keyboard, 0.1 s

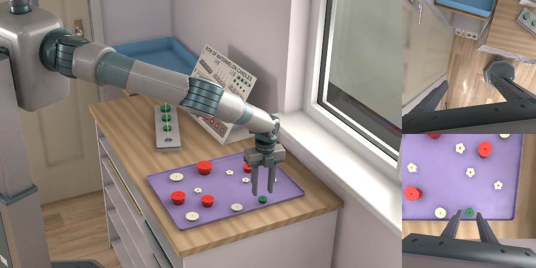R 195 1186 1658, -1 100 1, 96 1 26, 45. L -745 803 2423, 0 100 0, 73 0 -69, 128. Base. Camera 1238, -1 50 86, 100 1 0

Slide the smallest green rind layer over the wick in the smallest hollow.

R> f2
